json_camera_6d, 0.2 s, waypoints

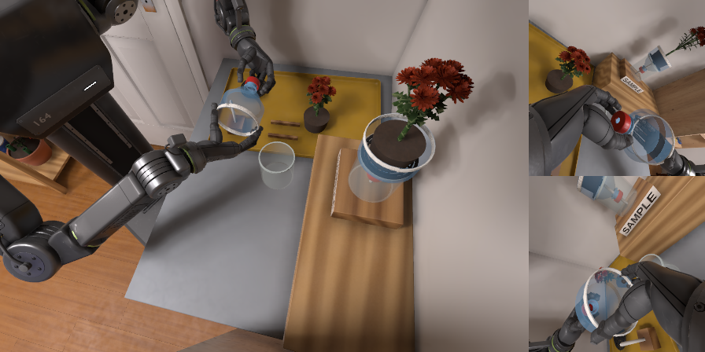R -58 -123 580, 28 -89 37, 87 40 29, 81, tips 14 -15 102, 18 93 102, 3 90 106, -10 86 103, -23 85 87. L -26 -214 619, -23 91 -33, -92 -32 -24, 44, tips 13 -11 104, 20 -68 106, 5 -67 105, -8 -34 53, -18 -33 49. Base. Camera 680, -6 -45 -89
{"right": {"position": [-0.058, -0.123, 0.580], "rotation": [0.408, -0.234, -0.882, 0.867, 0.401, 0.295], "gripper": 0.081, "thumb": [0.014, -0.015, 0.102], "index": [0.018, 0.093, 0.102], "middle": [0.003, 0.090, 0.106], "ring": [-0.010, 0.086, 0.103], "little": [-0.023, 0.085, 0.087]}, "left": {"position": [-0.026, -0.214, 0.619], "rotation": [0.326, -0.250, -0.912, -0.917, -0.317, -0.241], "gripper": 0.044, "thumb": [0.013, -0.011, 0.104], "index": [0.020, -0.068, 0.106], "middle": [0.005, -0.067, 0.105], "ring": [-0.008, -0.034, 0.053], "little": [-0.018, -0.033, 0.049]}, "base": [0.000, 0.000, 0.000]}

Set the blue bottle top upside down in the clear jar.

{"right": {"position": [-0.058, -0.114, 0.576], "rotation": [0.404, -0.234, -0.885, 0.870, 0.398, 0.292], "gripper": 0.079, "thumb": [0.011, 0.000, 0.105], "index": [0.017, 0.075, 0.106], "middle": [0.004, 0.074, 0.107], "ring": [-0.009, 0.082, 0.104], "little": [-0.023, 0.086, 0.087]}, "left": {"position": [-0.024, -0.217, 0.620], "rotation": [0.340, -0.245, -0.908, -0.913, -0.320, -0.255], "gripper": 0.044, "thumb": [0.013, -0.011, 0.104], "index": [0.020, -0.069, 0.106], "middle": [0.006, -0.068, 0.106], "ring": [-0.008, -0.034, 0.055], "little": [-0.018, -0.033, 0.050]}, "base": [0.000, 0.000, -0.001]}
